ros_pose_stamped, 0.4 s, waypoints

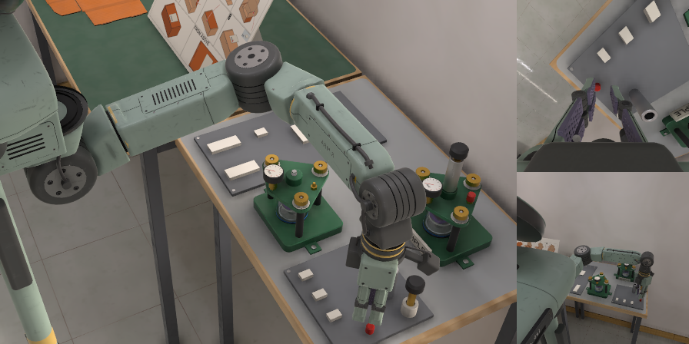R 569 -426 55, -1 1 -100, 69 72 0, 25. Base. Camera 64 -927 1005, 37 62 -69, 86 -50 1
pose: {position: {x: 0.5690, y: -0.4256, z: 0.0545}, orientation: {x: -0.374, y: -0.928, z: -0.002, w: 0.004}}
gripper: {position: 0.0245}
base: {forward: 0.0000, left: 0.0000, turn_left: 0.000}

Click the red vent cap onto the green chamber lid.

pose: {position: {x: 0.5696, y: -0.4366, z: 0.0419}, orientation: {x: -0.377, y: -0.926, z: -0.001, w: -0.003}}
